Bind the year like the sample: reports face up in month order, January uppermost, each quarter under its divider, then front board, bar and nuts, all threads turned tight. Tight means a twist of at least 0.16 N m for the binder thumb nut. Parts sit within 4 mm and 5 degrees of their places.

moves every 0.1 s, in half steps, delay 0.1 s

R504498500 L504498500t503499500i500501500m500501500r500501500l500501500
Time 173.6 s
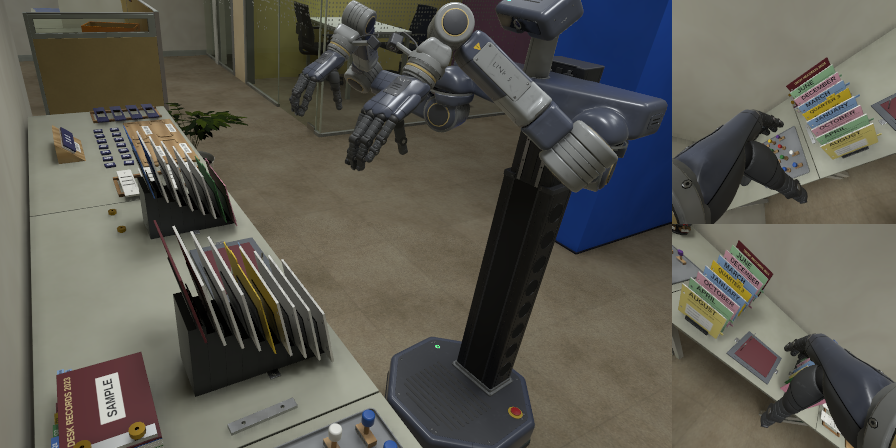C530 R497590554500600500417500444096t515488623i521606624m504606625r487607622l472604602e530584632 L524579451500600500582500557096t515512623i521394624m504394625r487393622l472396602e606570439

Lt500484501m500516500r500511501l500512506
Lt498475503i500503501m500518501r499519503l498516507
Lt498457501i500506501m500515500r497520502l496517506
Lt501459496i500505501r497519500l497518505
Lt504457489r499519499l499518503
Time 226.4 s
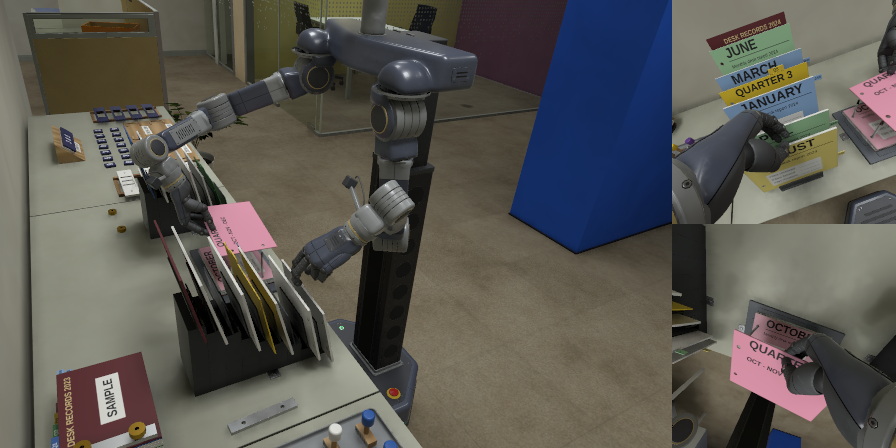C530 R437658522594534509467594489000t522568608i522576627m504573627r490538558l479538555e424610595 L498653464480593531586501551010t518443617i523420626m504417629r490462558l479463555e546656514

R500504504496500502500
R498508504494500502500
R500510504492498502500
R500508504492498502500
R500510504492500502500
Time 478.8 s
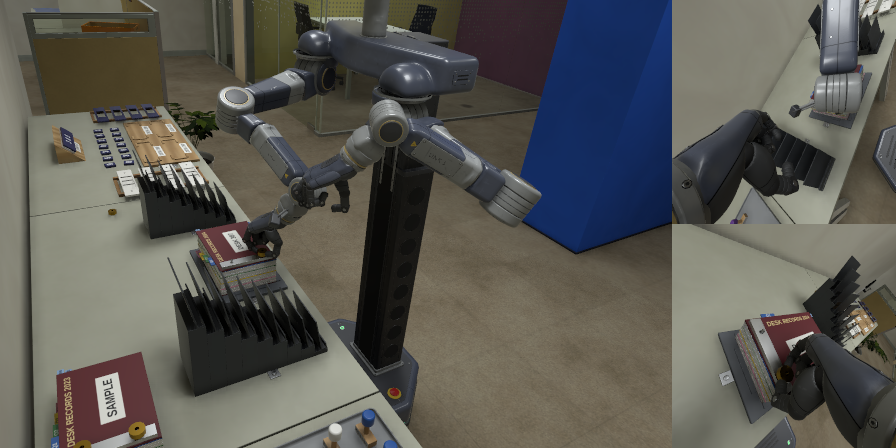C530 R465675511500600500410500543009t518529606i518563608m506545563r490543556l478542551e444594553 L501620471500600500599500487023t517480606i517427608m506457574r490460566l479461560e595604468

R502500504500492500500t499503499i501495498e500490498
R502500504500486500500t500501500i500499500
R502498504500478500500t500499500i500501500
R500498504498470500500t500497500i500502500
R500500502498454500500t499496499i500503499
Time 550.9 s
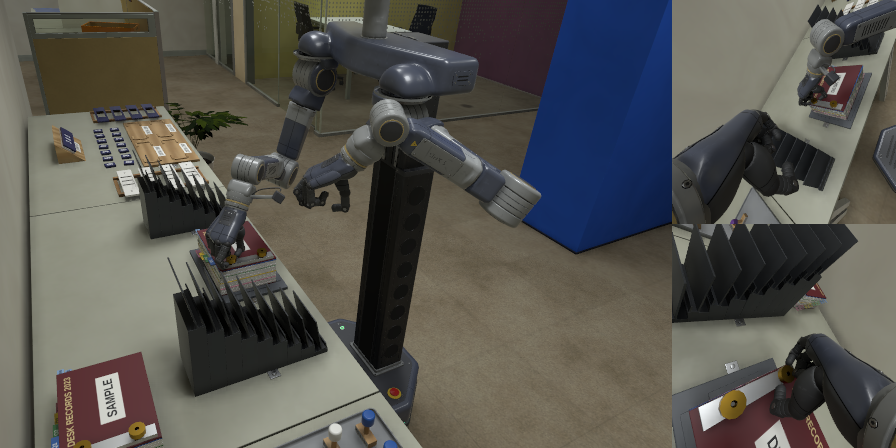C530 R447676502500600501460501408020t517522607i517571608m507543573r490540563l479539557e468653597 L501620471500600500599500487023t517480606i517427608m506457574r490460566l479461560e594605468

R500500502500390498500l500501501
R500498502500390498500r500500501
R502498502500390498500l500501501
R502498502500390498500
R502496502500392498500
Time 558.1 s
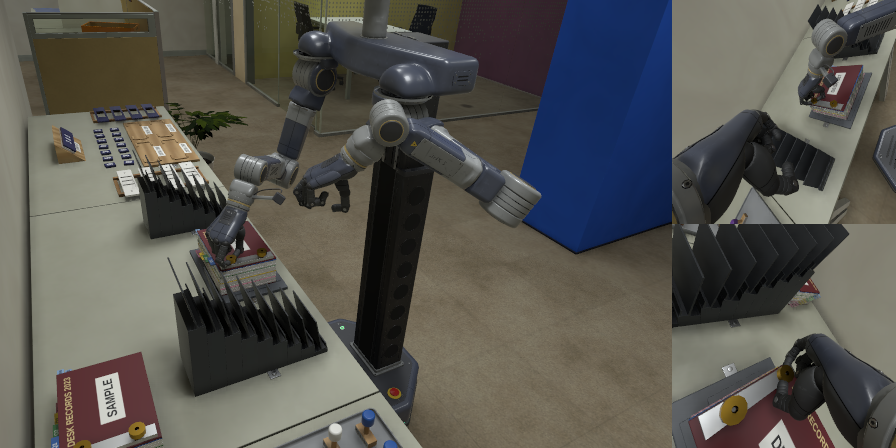C530 R446676502500600500453500412008t516530606i520563608m507545564r490542557l478542551e470654597 L501620471500600500599500487023t517480606i517427608m506457574r490460566l479461560e594605468

hold
Rl500500499
R500498504500506500500
R500498504500518500500
R500498504500528500500
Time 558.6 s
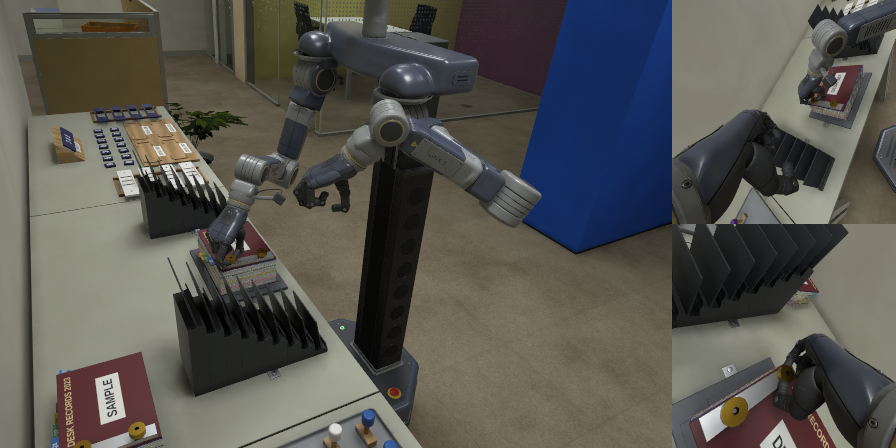C530 R447676502500600500450500413008t516530606i518563608m507545563r490543556l478542551e470654597 L501620471500600500599500487023t517480606i517427608m506457574r490460566l479461560e594605468

R500498504500532500500
R500498504500534500500
R500500504500534500500
R500500504500532500500
R500498504500532500500
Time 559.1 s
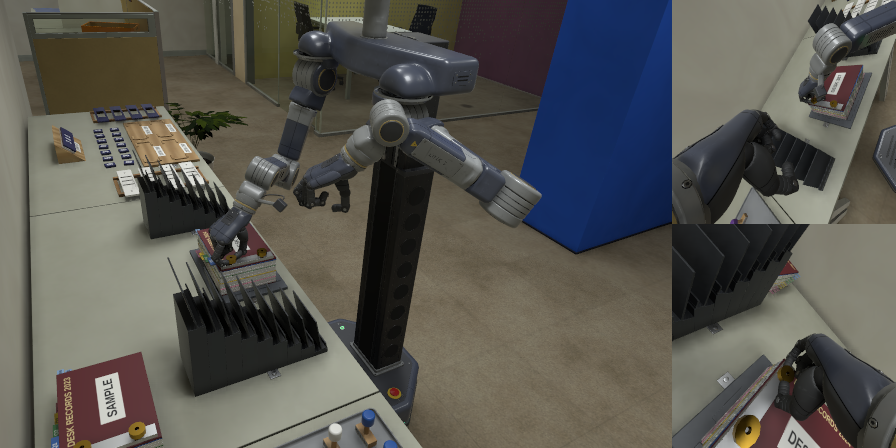C530 R447676502500600500427500431008t514530606i518563608m507545563r490543556l478542551e471653594 L501620471500600500599500487023t517480606i517427608m506457574r490460566l479461560e594605468

R500498504500532500500
R500498504500534500500
R500498504500528500500
R500498504500516500500t510518491r500501499
hold
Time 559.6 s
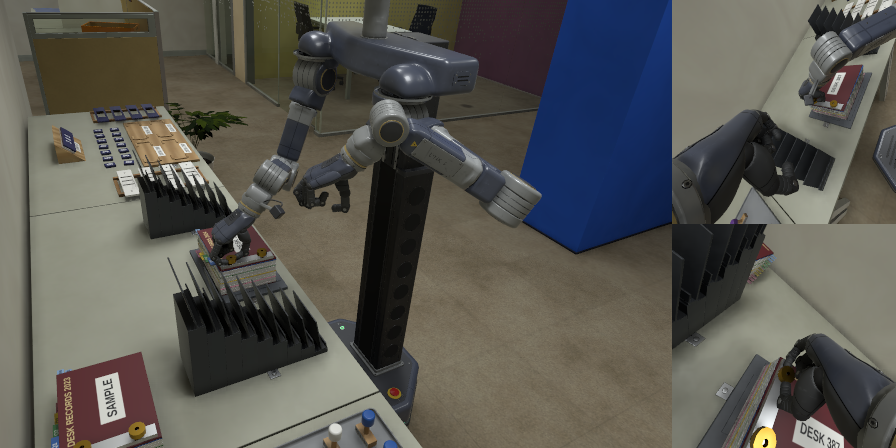C530 R447676502500600500412500452008t511531606i519563608m507545563r490543556l478542551e471652589 L501620471500600500599500487023t517480606i517427608m506457574r490460566l479461560e594605468

hold
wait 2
R500500506502500500500t508512495i502487494
R500500506502496500500t501502499i500497499
R500500504500494500500t500499500i500501500
R500500504500492500500t499497500i499502499
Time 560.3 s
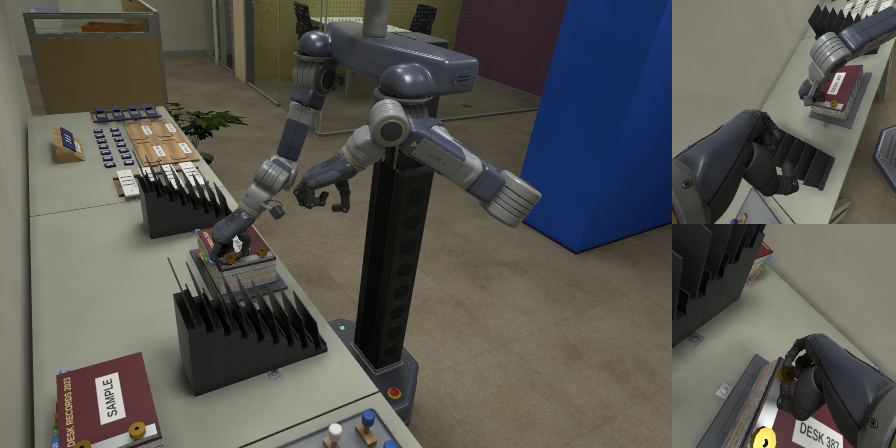C530 R447676502500600500413500451008t511530607i520563608m507545563r490543556l478542550e471652589 L501620471500600500599500487023t517480606i517427608m506457574r490460566l479461560e594605468

R498500504500492500500t500496499i499502499
R500500504500492500500t501493500i499506500m500500502r500499501l500499501e494500508
R502500502498490500500t502489502i498512500m500499506r500499502l501497503
R502496502498490500500t504493501i498509500r500499505l500499504
R502484502500494500500t504496500m500500506r500497505l501499503
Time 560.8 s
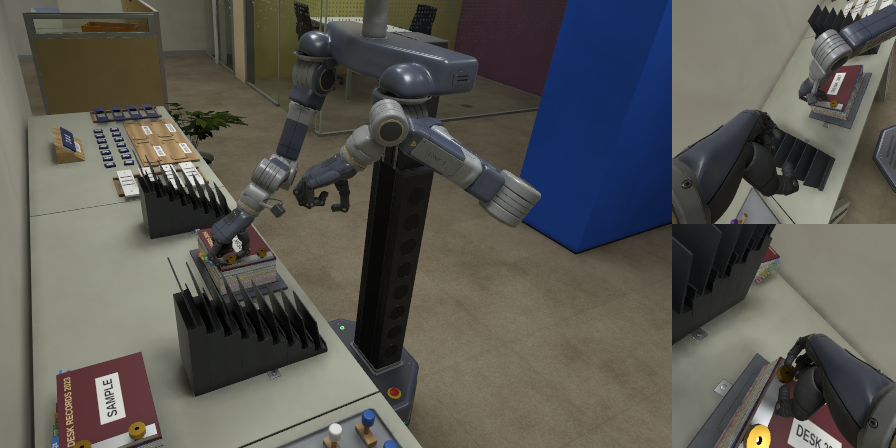C530 R447676502500600500416500445017t511524606i518569608m507545564r490543556l478541551e470652591 L501620471500600500599500487023t517480606i517427608m506457574r490460566l479461560e594605468

R502470504t503500499i499500500m500500506r500498506l501500506
R500450512t502500499
R498434524r500501503
R495432550500504500500r500500502
R493436572500506500500l500500501
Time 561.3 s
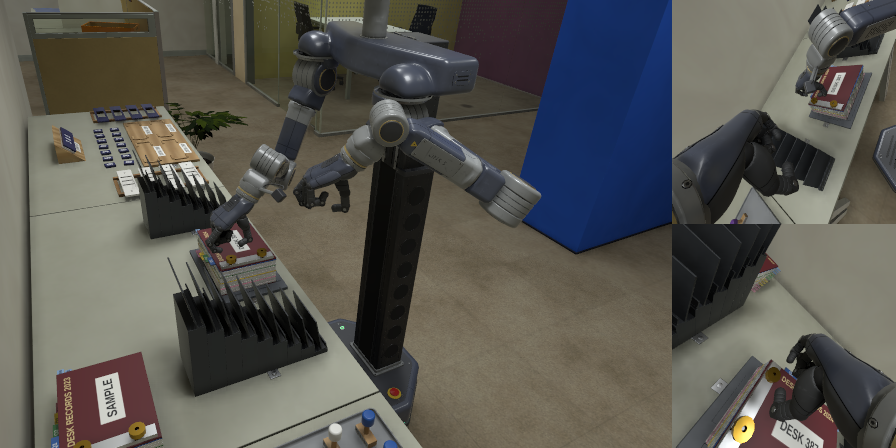C530 R446665504500600500418500442026t516518606i516575608m507544573r490540564l479539559e468651590 L501620471500600500599500487023t517480606i517427608m506457574r490460566l479461560e594605468

R491440582500508500500
R491440586500508500500
R491440586500508500500
R493444580502508498500
R495460558
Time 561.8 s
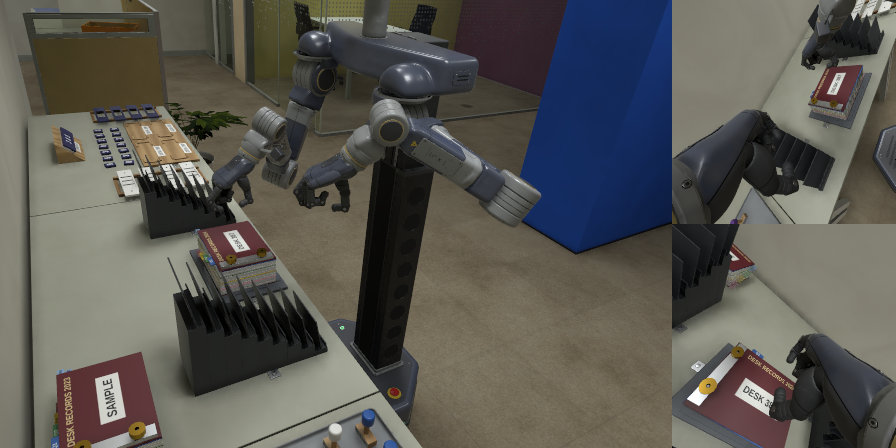C530 R444648525499600499415499448026t516519606i516575608m507544574r490540566l478539560e469653595 L501620471500600500599500487023t517480606i517427608m506457574r490460566l479461560e594605468

R495478534502502500500
R498484524
R498482520500502500500e518502486
R498482520498502500500e550508471
R500484522500502500500e567510463
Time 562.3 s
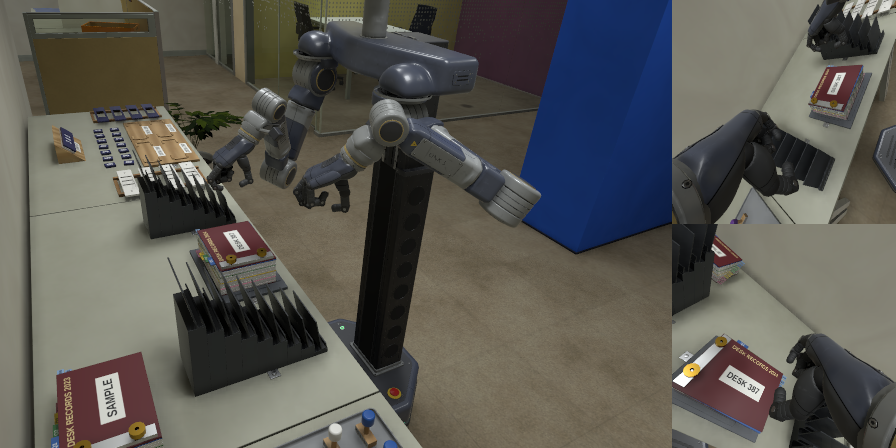C530 R443641535500600499413500451026t516519606i516575608m507544574r490540566l478539560e469653594 L501620471500600500599500487023t517480606i517427608m506457574r490460566l479461560e594605468

R500486524e563504463
R498484526500504502500e559498461
R495480532e563492453
R495478534500504500500e561484449
R500486524e539486467
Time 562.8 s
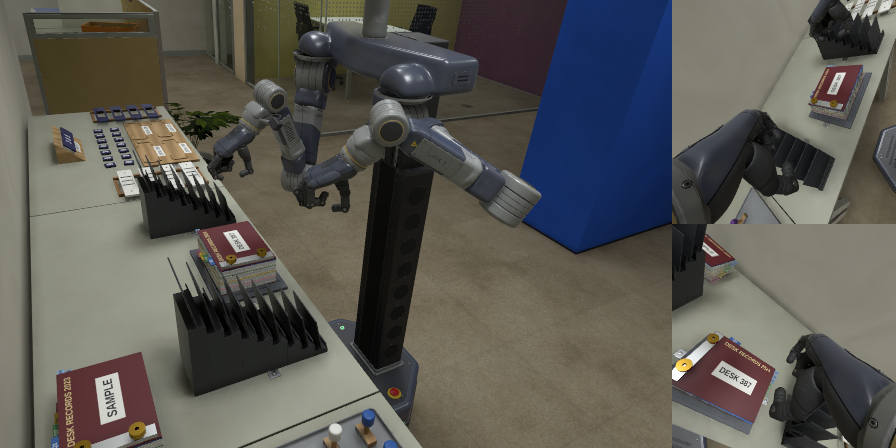C530 R442636542499600499412499452026t516519606i516575608m507544574r490540566l478539560e487653583 L501620471500600500599500487023t517480606i517427608m506457574r490460566l479461560e594605467

hold
R500500504502500500500
hold
hold
hold
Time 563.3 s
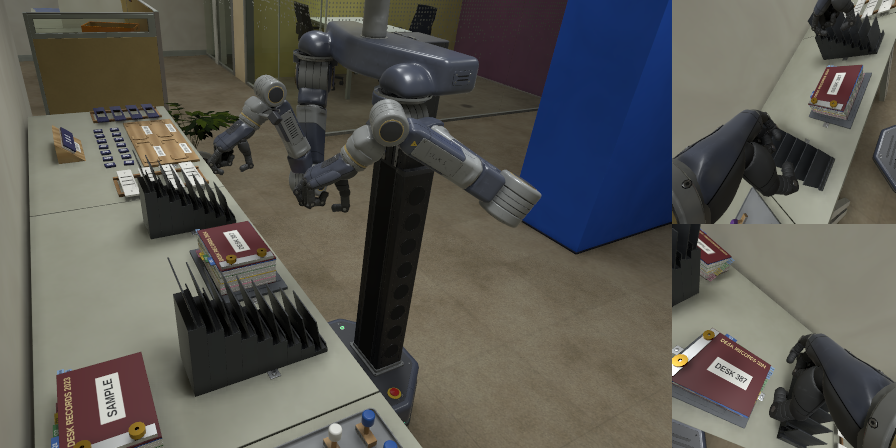C530 R442635545500600500412500453026t516519606i516575608m507544574r490540566l478539560e492651579 L501620471500600500599500487023t517480606i517427608m506457574r490460566l479461560e594605468

hold
hold
hold
hold
hold
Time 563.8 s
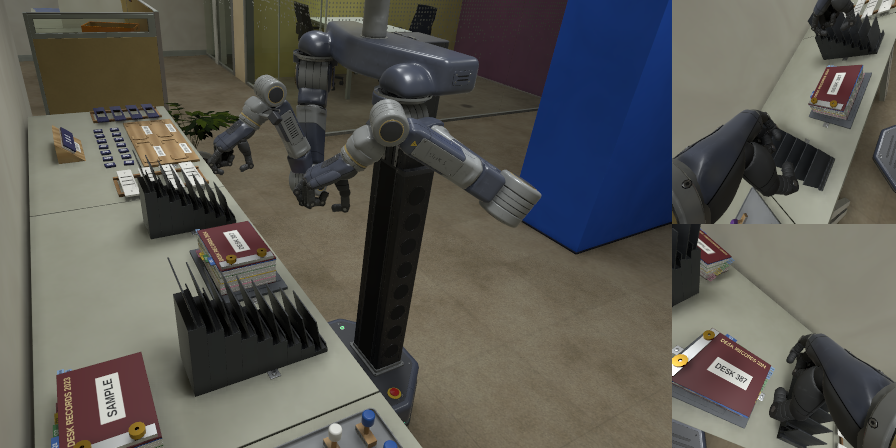C530 R442635544500600500412500453026t516519606i516575608m507544574r490540566l478539560e492651579 L501620471500600500599500487023t517480606i517427608m506457574r490460566l479461560e594605468

hold
hold
hold
hold
hold
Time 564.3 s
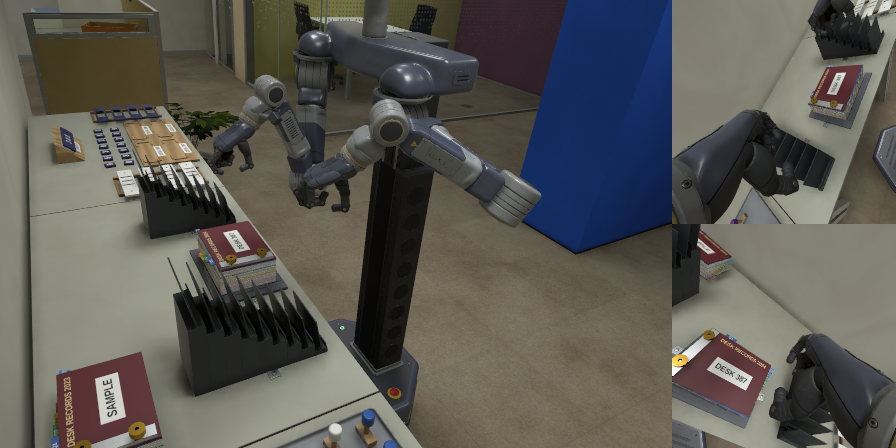C530 R442635544500600500412500453026t516519606i516575608m507544574r490540566l478539560e491651579 L501620471500600500599500487023t517480606i517427608m506457574r490460566l479461560e594605468

done
